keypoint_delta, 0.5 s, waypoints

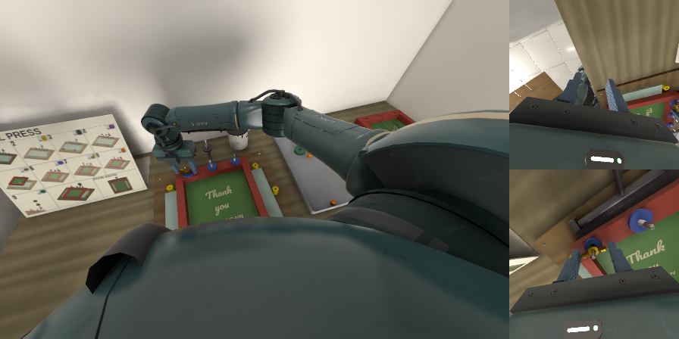R -238 472 355, 0 100 1, 100 0 0, 51. L -449 328 -7, 0 100 -1, 24 1 97, 45. Base. Head -31 53. Camera 1365, 0 80 60, 100 0 0

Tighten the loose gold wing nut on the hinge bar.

R500500500538501439464500563 L500500500 B500500500
